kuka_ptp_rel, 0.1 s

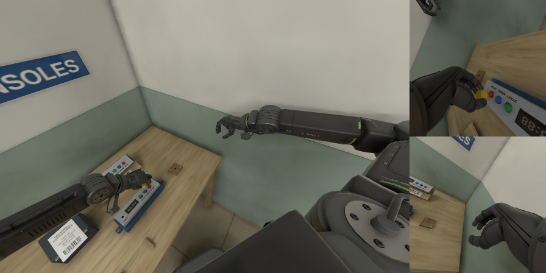R joints 81 89 -90 130 -121 32 -138, 468 -272 1077, 22 24 -95, 92 26 28, 20, tips 12 23 104, 20 56 106, 5 56 105, -9 34 56, -18 33 50. L joints 64 48 -92 107 63 -32 -20, 484 91 902, 27 1 -96, -20 98 -5, 17, tips 13 -24 104, 20 -53 105, 5 -55 105, -9 -35 47, -18 -35 42. Torso joints 800. Base. Head -25 45. Camera 127 -35 1473, 64 -30 -71, -42 -91 0

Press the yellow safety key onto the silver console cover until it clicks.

R: GRIP(19.7)
L: PTP_REL {A1 -1.67, A2 4.11, A3 0.85, A4 3.44, A5 -3.13, A6 0.11, A7 3.31}
L: GRIP(2.3)
